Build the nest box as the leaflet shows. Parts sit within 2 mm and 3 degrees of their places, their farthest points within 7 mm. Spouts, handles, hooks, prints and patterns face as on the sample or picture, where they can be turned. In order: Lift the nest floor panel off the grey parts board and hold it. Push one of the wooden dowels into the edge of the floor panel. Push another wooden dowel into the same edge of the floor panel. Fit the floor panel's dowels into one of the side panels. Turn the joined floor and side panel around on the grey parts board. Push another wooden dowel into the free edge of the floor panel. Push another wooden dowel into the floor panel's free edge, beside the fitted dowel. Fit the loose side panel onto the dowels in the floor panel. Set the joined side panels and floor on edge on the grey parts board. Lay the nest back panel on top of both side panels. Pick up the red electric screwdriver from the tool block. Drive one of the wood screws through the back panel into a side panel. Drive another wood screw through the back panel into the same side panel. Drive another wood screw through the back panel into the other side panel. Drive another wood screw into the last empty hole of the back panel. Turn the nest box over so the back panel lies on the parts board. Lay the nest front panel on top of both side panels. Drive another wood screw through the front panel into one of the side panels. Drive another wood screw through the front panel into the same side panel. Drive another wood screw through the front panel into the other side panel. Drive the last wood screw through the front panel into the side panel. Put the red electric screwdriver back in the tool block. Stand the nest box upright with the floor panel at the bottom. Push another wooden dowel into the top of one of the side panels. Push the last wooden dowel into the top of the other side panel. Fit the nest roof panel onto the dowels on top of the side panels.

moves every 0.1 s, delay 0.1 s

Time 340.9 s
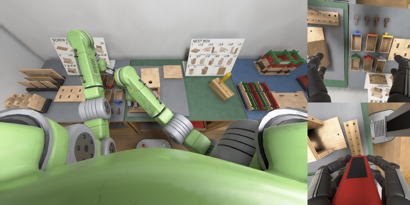C565 R471651322501600501484501401034t520475646i518525645m482527646r482477645e526610270 L422637357501600500400501493126t518589637i518411637m482411637r482589636e441601287 E500565

R502471507
R503467513
R505463521
R506461527
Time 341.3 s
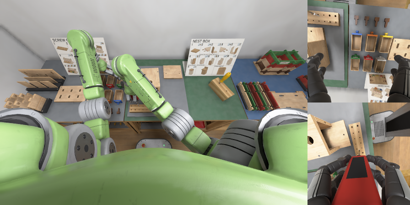C565 R472638327500600501484501401034t520475646i518525645m482527646r482477645e524602273 L422636357501600500400501493126t518589637i518411637m482411637r482589636e441601287 E500565

R506460531
R507462533
R511466533
R517472532
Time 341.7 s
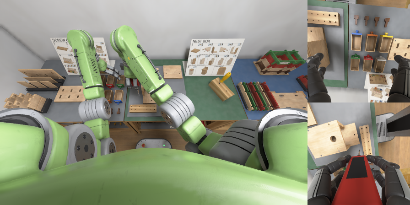C565 R475622341501600501484501401033t520475646i518525645m482527646r482477645e521587282 L422637357501600500400501493126t518589637i518411637m482411637r482589636e441601287 E500565

R526480529
R534487526
R540492524
R544496523
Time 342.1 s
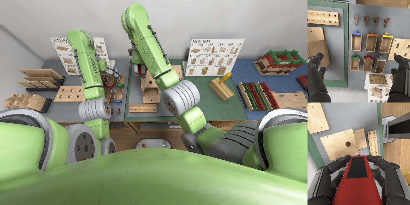C565 R486615354500600501484501401034t520475646i518525645m482527646r482477645e523579290 L422637357501600500400501493126t518589637i518411637m482411637r482589636e441601287 E500565

R543500522
R539502520
R531503515
R522503510
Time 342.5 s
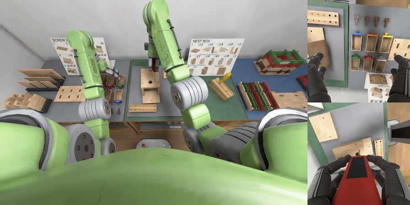C565 R504615364500600501483501401034t520475646i518525645m482527646r482477645e530578295 L422637357501600500400501493126t518589637i518411637m482411637r482589636e440601287 E500565

R513503505
R507501502
R503500500
hold
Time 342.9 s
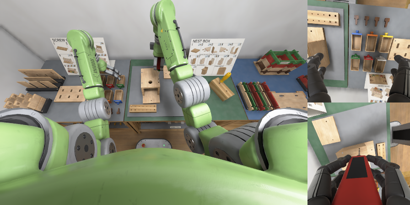C565 R509617366500600501484501401034t520475646i518525645m482527646r482477645e533579296 L422637357501600500400501493126t518589637i518411637m482411637r482589636e440601287 E500565

hold
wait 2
R501500498
R501501497
R502504497500499500500
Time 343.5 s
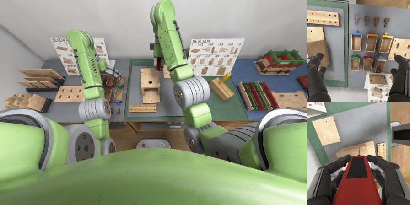C565 R509618366501600501483501401034t520475646i518525645m482527646r482477645e533580296 L422637357501600500400501493126t518589637i518411637m482411637r482589636e440601287 E500565

R502506497
R501507498
R501507499
R501507498
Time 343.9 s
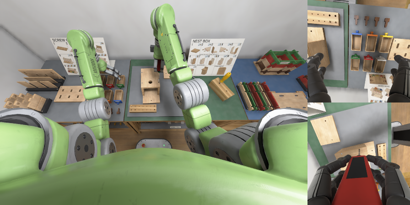C565 R509621366501600501484501401033t520475646i518525645m482527646r482477645e533582296 L422637357501600500400501493126t518589637i518411637m482411637r482589636e440601287 E500565

R501505498
R501504498
R501503498
R501501499
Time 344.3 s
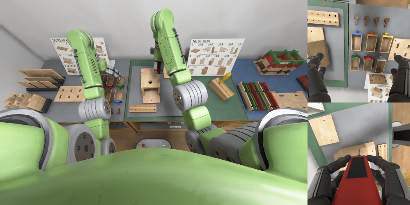C565 R509624366501600501484501401033t520475646i518525645m482527646r482477645e533585295 L422637357501600500400501493126t518589637i518411637m482411637r482589636e440601287 E500565

R501500499
hold
hold
R501502498
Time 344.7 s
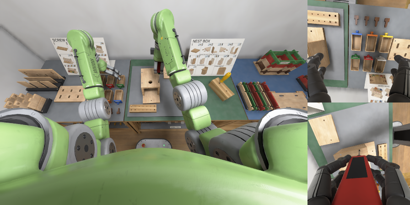C565 R509624366501600501484501401033t520475646i518525645m482527646r482477645e533585296 L422637357501600500400501493126t518589637i518411637m482411637r482589636e440601287 E500565

R501505498
R501507499
R501509499
R501511499
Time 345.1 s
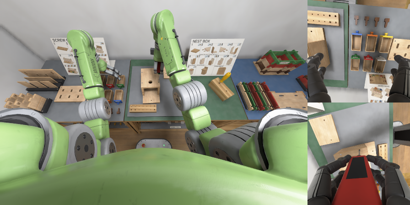C565 R509624367501600502484502401033t520476646i518525645m482527646r482477645e533586297 L422636357501600500400501493126t518589637i518411637m482411637r482589636e440602288 E500565

R502512499
hold
R502512499
hold
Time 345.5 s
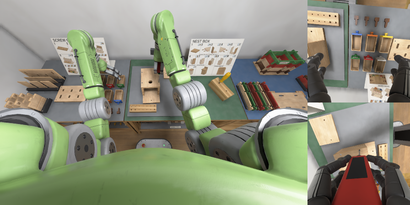C565 R509625367501600502485502401033t520476646i518525645m482527646r482477645e533586297 L422636357501600500400501493126t518589637i518411637m482411637r482589636e440602288 E500565

R501512499
R501512499
R501512499
R502512499
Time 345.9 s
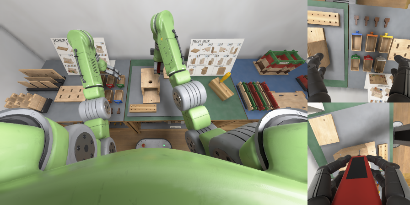C565 R509625367501600502485502401033t520476646i518525645m482527646r482477645e533586297 L422636357501600500400501493126t518589637i518411637m482411637r482589636e440602288 E500565

R502512499
hold
R501512499
hold
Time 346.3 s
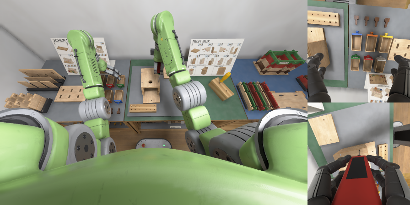C565 R509625367501600502485502401033t520476646i518525645m482527646r482477645e533586297 L422636357501600500400501493126t518589637i518411637m482411637r482589636e440602288 E500565

R502512499
hold
R501512499
R501512499
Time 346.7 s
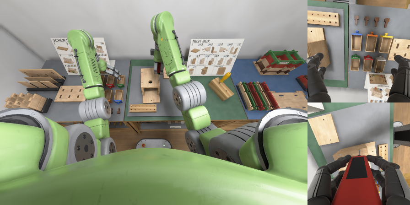C565 R509626367501600501485502401033t520476646i518525645m482527646r482477645e533586297 L422636357501600500400501493126t518589637i518411637m482411637r482589636e440602288 E500565

hold
R502512499
hold
R501512499
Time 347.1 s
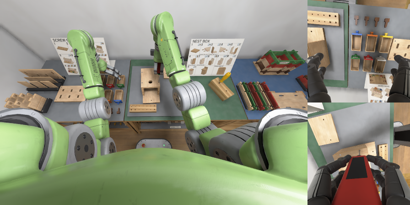C565 R509626367501600501485501401033t520476646i518525645m482527646r482477645e533587297 L422636357501600500400501493126t518589637i518411637m482411637r482589636e440602288 E500565

hold
hold
R502512499
hold
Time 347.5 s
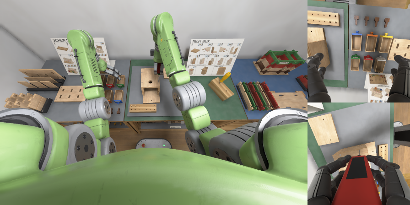C565 R509626367501600501485501401033t520476646i518525645m482527646r482477645e533587297 L422636357501600500400501493126t518589637i518411637m482411637r482589636e440602288 E500565

hold
R501512499
hold
hold
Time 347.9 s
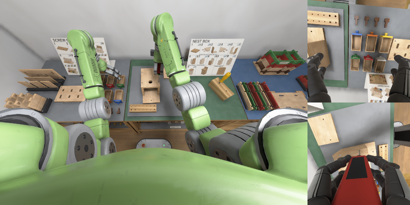C565 R509627367501600501485501401033t520476646i518525645m482527646r482477645e533587297 L422636357501600500400501493126t518589637i518411637m482411637r482589636e440602288 E500565

R502512499
hold
hold
R501512499
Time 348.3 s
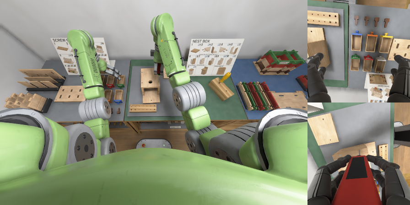C565 R509627367501600501486501401033t520476646i518525645m482527646r482477645e533587297 L422636357501600500400501493126t518589637i518411637m482411637r482589636e440602288 E500565

hold
hold
R502512499
hold
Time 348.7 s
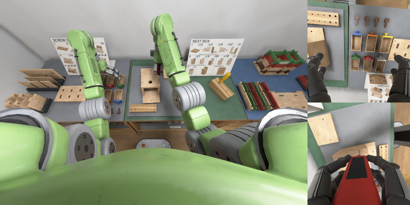C565 R509627367501600501486502401033t520476646i518525645m482527646r482477645e533588297 L422636357501600500400501493126t518589637i518411637m482411637r482589636e440602288 E500565

hold
hold
R501512499
hold
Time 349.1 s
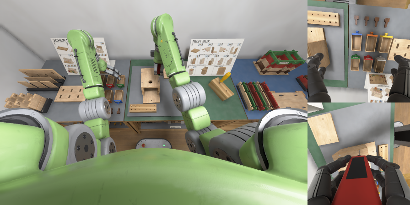C565 R509627367501600501486502401033t520476646i518525645m482527646r482477645e533588297 L422636357501600500400501493126t518589637i518411637m482411637r482589636e440602288 E500565

hold
hold
hold
hold
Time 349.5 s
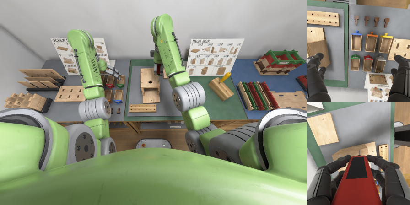C565 R509628367501600501486502401033t520476646i518525645m482527646r482477645e533588297 L422636357501600500400501493126t518589637i518411637m482411637r482589636e440602288 E500565

hold
hold
hold
R502512499
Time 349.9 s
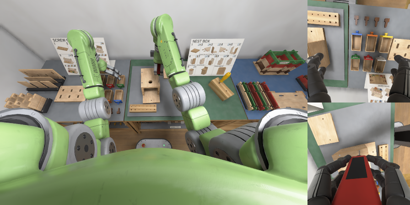C565 R509628367501600501486502401033t520475646i518525645m482527646r482478645e533588297 L422636357501600500400501493126t518589637i518411637m482411637r482589636e440602288 E500565

hold
hold
hold
hold
hold
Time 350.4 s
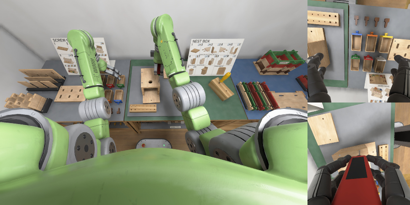C565 R509628367501600502486502401033t519475646i518525645m482527646r482478645e533588297 L422636358501600500400501493126t518589637i518411637m482411637r482589636e440602289 E500565

hold
R501510499 Lt500501500i500499499m500499500r500501500
R501508499
R502504499
R502499498
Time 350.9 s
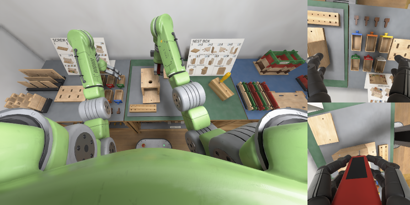C565 R509628367501600501486501401033t519475646i518525645m482527646r482477645e533588297 L422636357501600500400501493126t518590637i518411637m482410637r482590636e440602288 E500565

R502492498
R503485498
R510482497501503500500
R519484497500505500500
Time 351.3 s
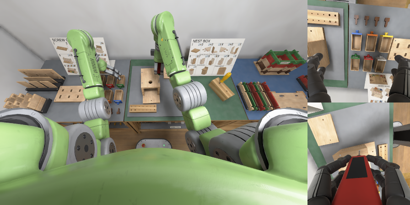C565 R509625366501600501485501401033t520475646i518525645m482527646r482477645e533586295 L422637357501600500400501493126t518590637i518410636m482410637r482590636e441601286 E500565

R531491497500507500500
R542497498500509500500e517504498
R549503498500510500500 L503499499
R552506499500511500500 L505500500
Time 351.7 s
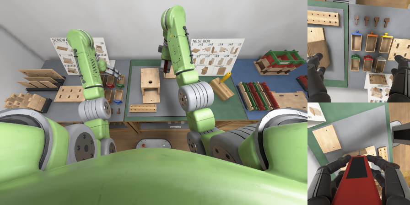C565 R522621366501600501475501403033t520475646i518525645m482527646r482477645e539584294 L422636357501600500400501493126t518590637i518410636m482410637r482590636e441601287 E500565

R553506498500512500500 L513501501e505499500
R553506497500511500500 L523503502e509498499
R553505495500511499500 L535505504e513499500
R553505495500511499500 L544506506e516500502
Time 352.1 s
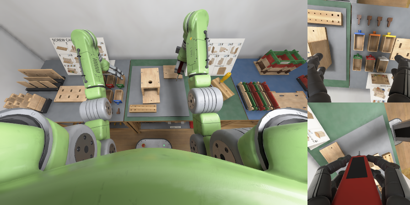C565 R544624365500600501459501409033t520475646i518525645m482527646r482477645e548588292 L427637357501600500400501493126t518590637i518410636m482410637r482590636e443601286 E500565

R553506495500511500500 L548507508e517500504
R553506496500512500500 L550508509e518499505
R552505496500512499500 L551508510e518500507
R551505497500511499500 L550507510501501500500
